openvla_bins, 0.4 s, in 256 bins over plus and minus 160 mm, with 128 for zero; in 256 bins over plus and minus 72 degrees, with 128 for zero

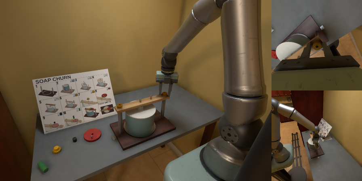R 161 14 829, -2 88 47, 100 6 -7, 38. Camera 1401, 1 -88 -47

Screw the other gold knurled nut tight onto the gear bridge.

128 128 128 130 58 90 88
